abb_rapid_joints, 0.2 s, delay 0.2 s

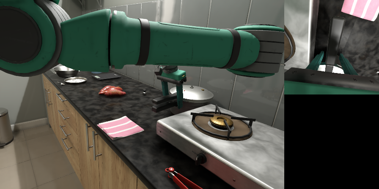R joints -15 88 -94 111 -108 84 -104, 317 543 935, 16 20 -97, -78 62 0, 67. Camera 298 -302 1256, -14 93 -32, 99 16 4
MoveAbsJ [-15.4,87.6,-93.8,110.7,-108.2,83.6,-104.0], vmax, fine, tool0;
g_MoveTo 67.3;

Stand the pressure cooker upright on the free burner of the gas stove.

MoveAbsJ [-16.3,84.0,-97.1,107.0,-112.3,80.8,-105.7], vmax, fine, tool0;
